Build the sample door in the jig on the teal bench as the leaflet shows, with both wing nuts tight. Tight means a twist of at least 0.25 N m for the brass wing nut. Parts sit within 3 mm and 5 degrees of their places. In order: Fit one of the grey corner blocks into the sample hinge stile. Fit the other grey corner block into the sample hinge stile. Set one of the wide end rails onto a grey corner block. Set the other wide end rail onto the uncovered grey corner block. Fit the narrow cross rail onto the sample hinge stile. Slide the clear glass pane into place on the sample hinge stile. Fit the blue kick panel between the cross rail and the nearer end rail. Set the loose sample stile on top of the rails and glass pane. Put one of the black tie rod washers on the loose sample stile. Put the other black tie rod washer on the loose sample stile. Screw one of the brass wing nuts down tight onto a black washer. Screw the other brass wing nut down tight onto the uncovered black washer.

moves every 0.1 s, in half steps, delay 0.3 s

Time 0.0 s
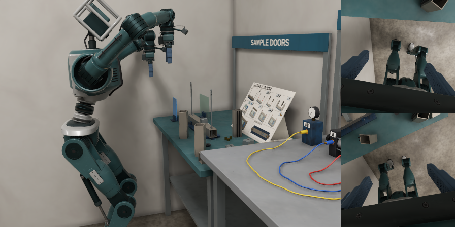C512 R497526651501600500508500400110e466485585 L470548716500600500507500400110e447504786

hold
R497510486
R492524463
R490538441
R487546427
R486552421e470536427
R485554417e464538426
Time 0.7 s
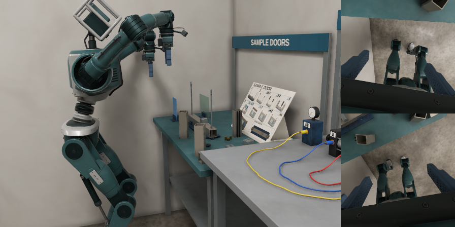C512 R496529646501600500508500400110e465487581 L470548716500600500507500400110e447504786

R485552417e461542431
R485552419e460546435
R486552421
R485546428
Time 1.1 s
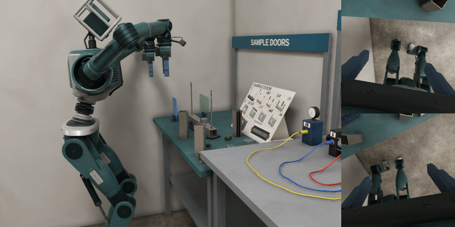C512 R493540630501600500508500400110e459494566 L470548716500600500507500400110e447504786

R488538441
R491530455
R497518474
hold
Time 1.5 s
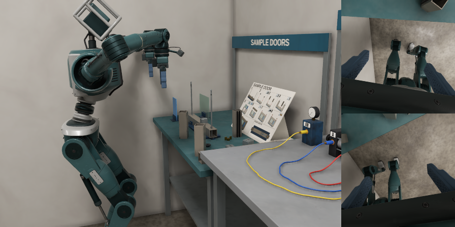C512 R490551614500600500508500400110e450505553 L470548716500600500507500400110e447504786

R500500498
hold
hold
B501499500
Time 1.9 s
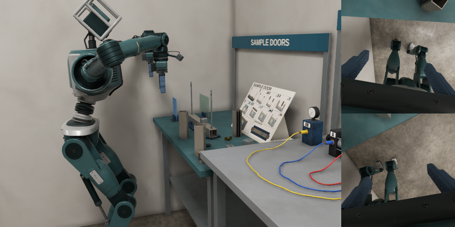C512 R489554609500600500508500400110e446509549 L470548716500600500507500400110e447504786

B502496501
B505492503
B507487505
B510483506
B512479507
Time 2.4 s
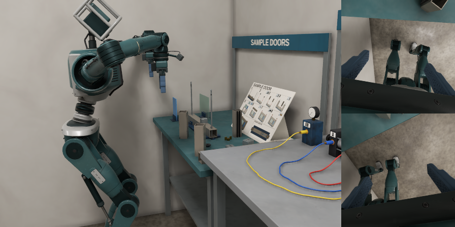C512 R490554609500600500508500400110e446509548 L470548715500600500507500400110e447504786

B514476508
B516472509
B518469510
B519467512
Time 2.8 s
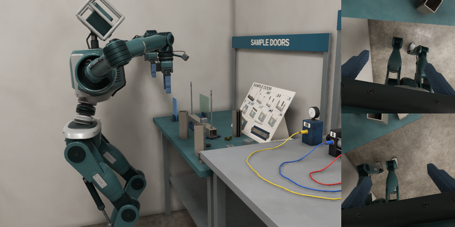C512 R496554603500600500510500401110e453509543 L474548709500600500509500400110e450504780

B520465513
B522463513
B522462512
B523461513
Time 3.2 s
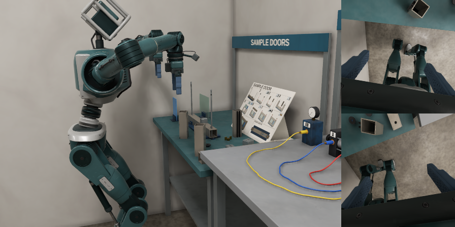C512 R505554595500600500513500401110e465509533 L480548700500600500512500401110e455504770

B523461513
B523461514
B522462513
B522462513
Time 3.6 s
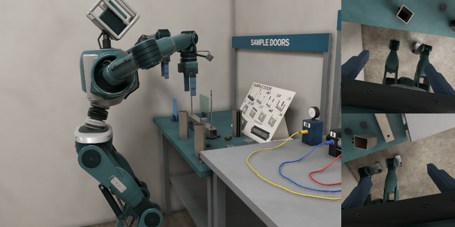C512 R520554583500600500517500401110e480509520 L491548687500600500516500401110e462504757

B521463512
B520466512
B519469511
B517472510
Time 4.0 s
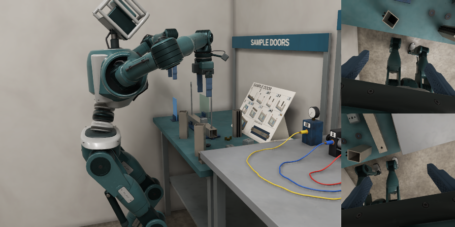C512 R532554574500600500520500402110e497509508 L500548677500600500519500402110e469504744

B515474509
B513478508
B510481506
B508485505
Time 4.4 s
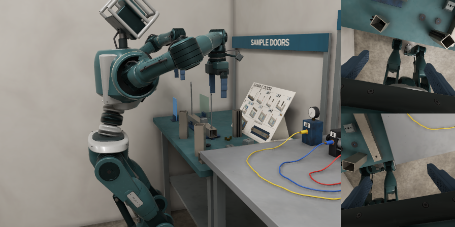C512 R546554565500600500524500403110e511509499 L510548667500600500523500403110e476504734

B506489503
B504494502
hold
hold
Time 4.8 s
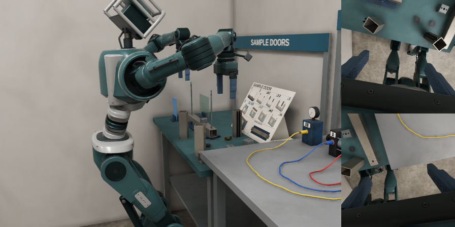C512 R552554560500600500526500403110e520509493 L514548662500600500525500403110e479504727

hold
hold
hold
hold
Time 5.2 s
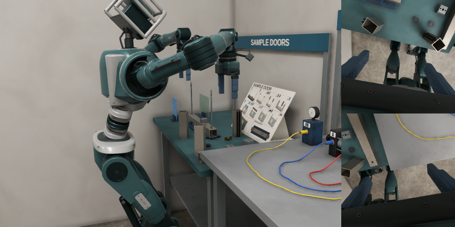C512 R553554560500600500526500403110e521509492 L515548661500600500525500403110e480504726

L512516491500490500460
L527534482500478500460
L537550474500468500460
L543556471500464500465
L545560470500464500500
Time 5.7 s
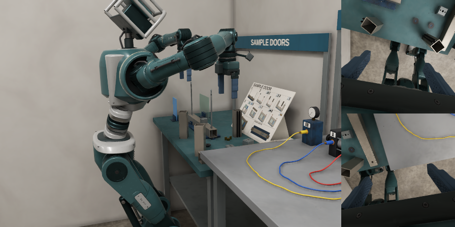C512 R553554560500600500526500403110e521509492 L517550660500600500529500404101e481504726

L545560470500464500500
L545560470500462498500e542508469
L545558470500462498500e542510467
L545558470500462498500
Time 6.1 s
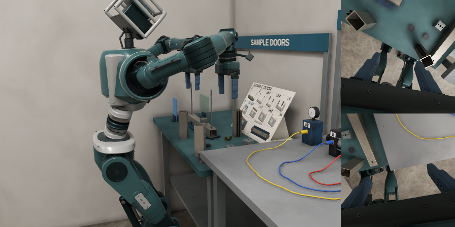C512 R553554560500600500526500403110e521509492 L525562654499600500552501415065e490507721

L546560468500462500500
L546560468500464500500
L544558468500464498500
L545560470500462498500
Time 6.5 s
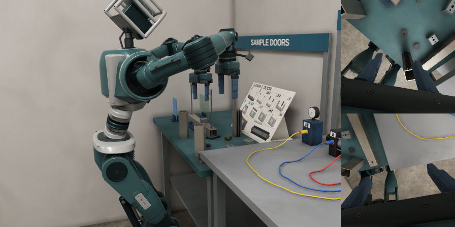C512 R553554560500600500526500403110e521509492 L535575647500600500574501433061e500510714

L545558470500462498500
L545558470500464500500
L547558470500464498500
L546560468500462498500
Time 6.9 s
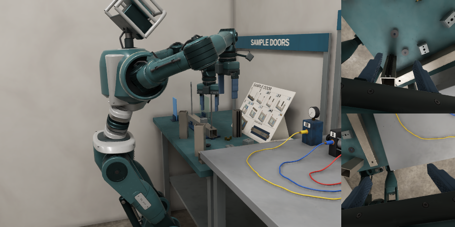C512 R553554560500600500526500403110e521509492 L544587641499600500589501455061e509516706

L545558470500462498500
L544558468500464498500
L545558470500464500500e522532448
L541554471500466500500
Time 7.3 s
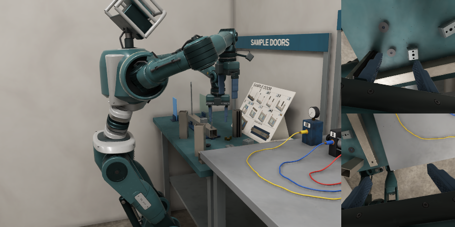C512 R553554560500600500526500403110e521509492 L554600634499600500598501481061e516523696

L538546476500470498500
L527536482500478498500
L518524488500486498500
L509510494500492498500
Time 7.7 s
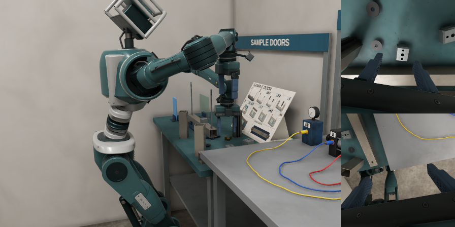C512 R553554560500600500526500403110e521509493 L562610629499600500600501504061e520531685

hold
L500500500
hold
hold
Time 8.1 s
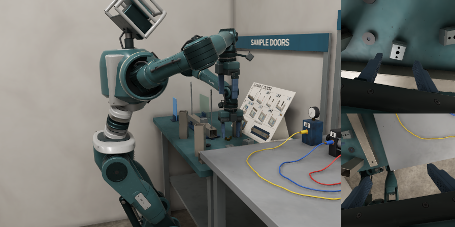C512 R553554560500600500526500403110e521509492 L566616626500600500599500516061e522535680

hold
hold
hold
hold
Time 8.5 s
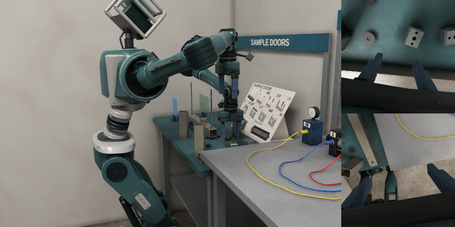C512 R553554560500600500526500403110e521509492 L566616626500600500599500516061e522535680

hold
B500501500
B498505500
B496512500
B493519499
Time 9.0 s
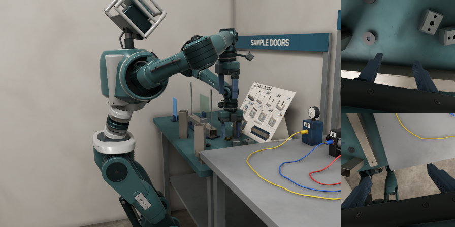C512 R553554560500600500526500403110e521509492 L566616626500600500599500516061e522535680

B491526499
B489530499
B488533500
B488534499
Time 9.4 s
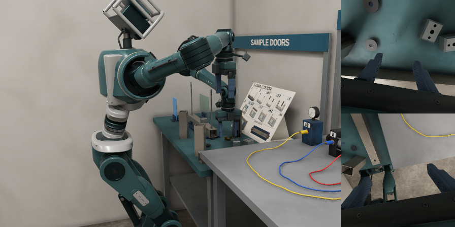C512 R550554563500600500526500403110e519509496 L564616629500600500599500516061e519535684

B488534499
B489532499
B491527500
B493521500
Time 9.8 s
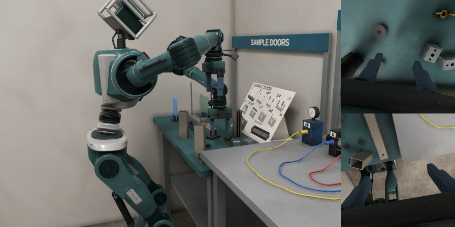C512 R542554575500600500525500403110e511509508 L556616641500600500599500516061e511535695

B495514500
B497507500
hold
hold
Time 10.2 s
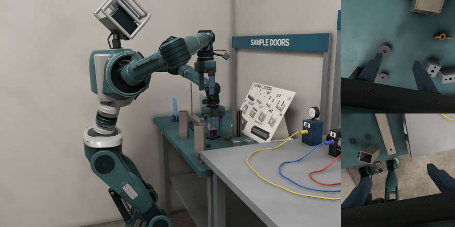C512 R535554586500600500525500403110e503509518 L549616651500600500599500516061e505535706

hold
hold
L505500497496490499506
L513500495489480498500
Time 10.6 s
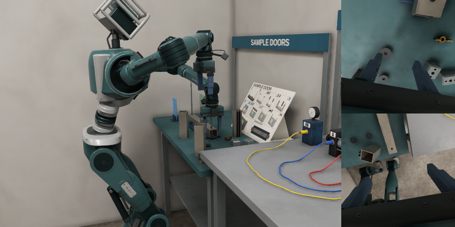C512 R534554587500600500525500403110e502509520 L548616653500600500599500516061e503535707

L519502494485472497500
L521502494483468495500
L521500492482466493500
L521500492484466491500
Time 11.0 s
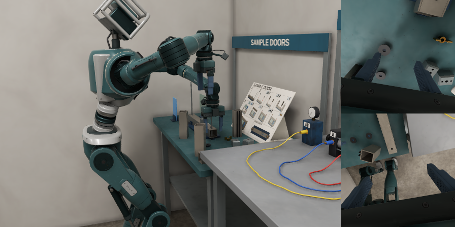C512 R534554587500600500525500403110e502509520 L549616652501600497597500522067e503536708

L523500491484466491500
L525500491484466491500
L525500493485466489500
L523500495485466487500
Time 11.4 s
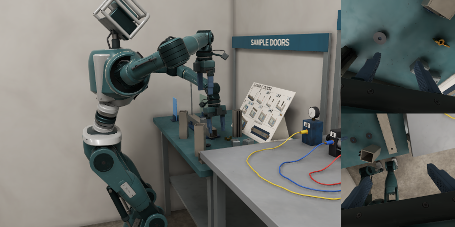C512 R534554587500600500525500403110e502509520 L554616650509598485588500548067e502537711

L523500495487466486500
L525500495487466486500
L525498495487466486500
L526498497489466486500
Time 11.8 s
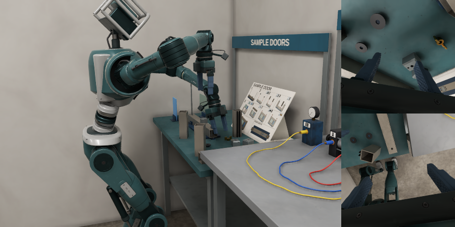C512 R534554587500600500525500403110e502509520 L559616649521595477573500568067e501538714

L526498497491466486500
L526500497490466484500
L524500497492464483500
L524500499492466483500
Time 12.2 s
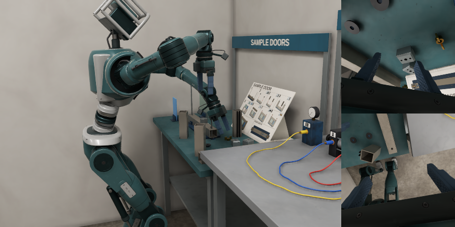C512 R534554587500600500525500403110e502509520 L564616648536590477554500584067e501539715

L524498499494466483500
L525498501494464483500
L524498499496464482500e505516474
L525498501498466482500e506516470
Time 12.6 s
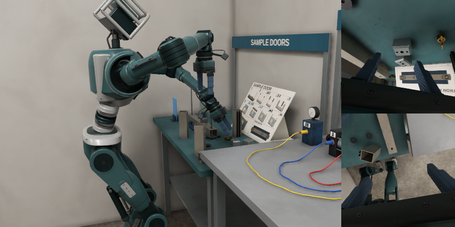C512 R534554587500600500525500403110e502509520 L569616648550585482534500594067e501540713

L522498499498468482500e506518468
L521498502499470484500
L515498501500478488500
L510498500500486492500
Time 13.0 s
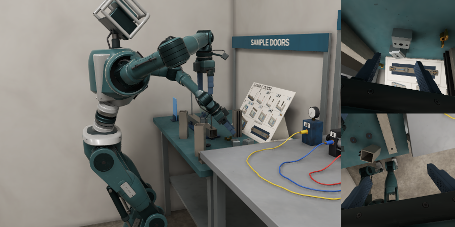C512 R534554587500600500525500403110e502509520 L575615648565576496507500600067e502544709

L504500501501492496500
hold
L500500500500500500500
hold
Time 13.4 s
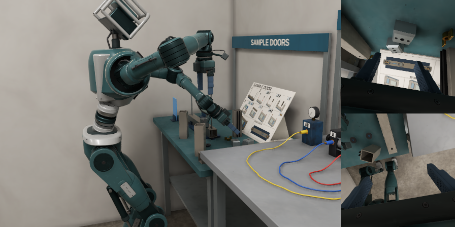C512 R534554587500600500525500403110e502509520 L578615648570571505492500600067e503547704

L500504502
L502522502
L502542502
L500548500
L500544500
L500542500
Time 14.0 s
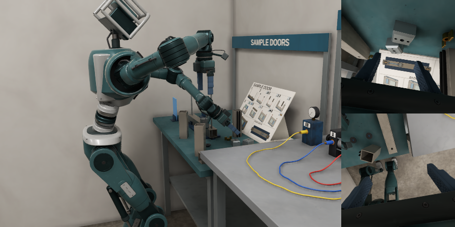C512 R534554587500600500525500403110e502509520 L578617648570571506492500600067e503548703

L500540500
L500532500
L500520500
L500510500
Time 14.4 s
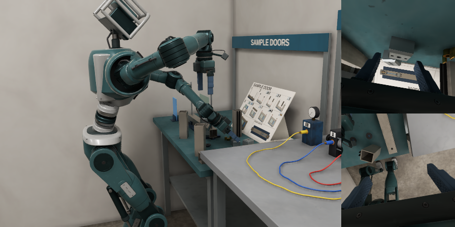C512 R534554587500600500525500403110e502509520 L578625648570571506491500600067e501554700

hold
hold
hold
L500500500500500500466
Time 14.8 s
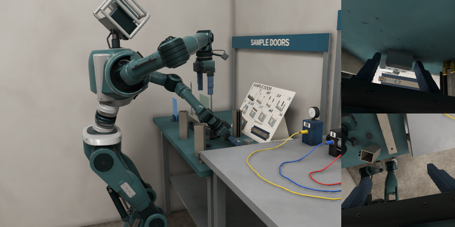C512 R534554587500600500525500403110e502509520 L578631648570571506492500600067e500557698

hold
hold
hold
hold
hold
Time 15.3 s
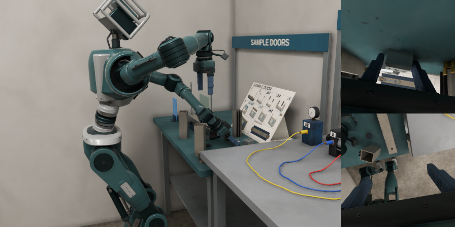C512 R534554587500600500525500403110e502509520 L578631648570571506492500600050e500557698

L498482500
L496450503e510460520
L488418509500498500500
L467406519
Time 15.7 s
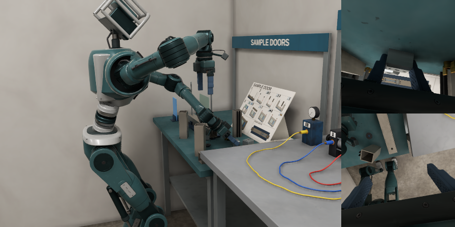C512 R534554587500600500525500403110e502509520 L578631648570571506492500600043e500557698

L448402527500498500500
L441406531500496500500
L439406531e487436564
L439408531e485438554
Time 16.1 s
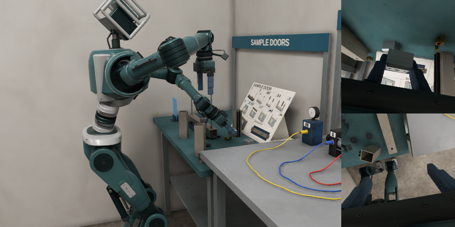C512 R534554587500600500525500403110e502509520 L573615651570571506491500600043e502548706

L439406533500496500500e481440555
L438406533e476444550
L438408533500496502500e473440547
L439408533502496502500
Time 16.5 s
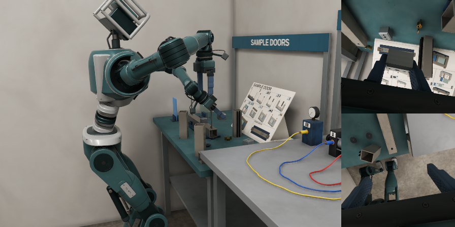C512 R534554587500600500525500403110e502509520 L561595657570571507489500599043e500535719

L439406533
L438408533500496500500
L440408537
L443410542500496500500e450446543
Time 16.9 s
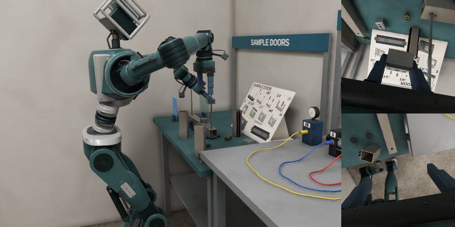C512 R534554587500600500525500403110e502509520 L548576664570571509487500599043e494523729

L449414558
L456426575
L470440592500496502500
L485458603
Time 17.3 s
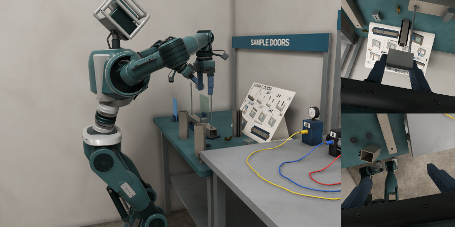C512 R534554587500600500525500403110e502509520 L535557672570571511485500599043e485512739

L499474611500496500500e399520566
L508488615e401528555
L514496616500496500500e407532546
L516502615500496500500
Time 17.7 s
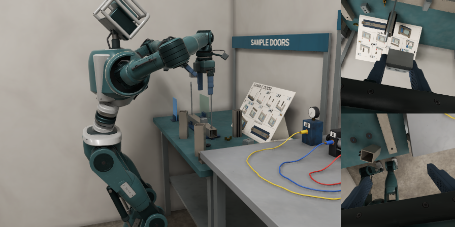C512 R534554587500600500525500403110e502509520 L530546692569571512483500599043e467510753

L515506613
L514510616500496500500
L512514614
L509518612500496498500
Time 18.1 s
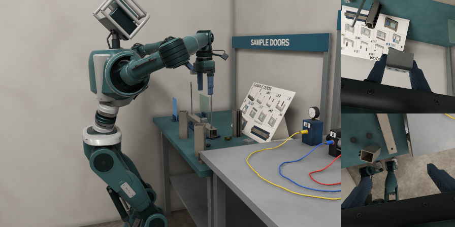C512 R534554587500600500525500403110e502509520 L533546716569571513481500598043e448517763

L507524613
L507528611502496500500
L508530607
L507532603500498500500
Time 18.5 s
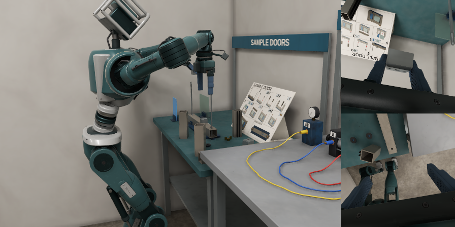C512 R534554587500600500525500403110e502509520 L535549739569571515478501598043e435523766

L504526587500498500500
L501518563
L501510535
L501504514500498498500
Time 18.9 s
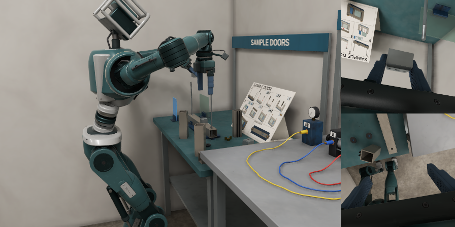C512 R534554587500600500525500403110e502509520 L537556762568571516477501597043e428527767

L500500502
hold
hold
hold
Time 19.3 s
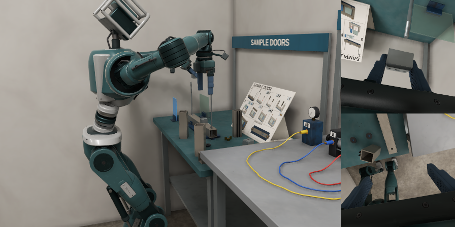C512 R534554587500600500525500403110e502509520 L538558768569571516476501597043e426528767

hold
hold
L502498498
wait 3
L479504498
L462508496502500500500
L462514496
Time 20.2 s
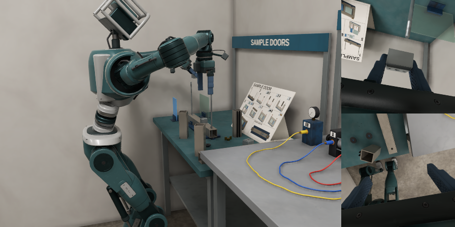C512 R534554587500600500525500403110e502509520 L538557768569571516476501597043e426528767

L477518497
L489522498
L498520498
L500518500
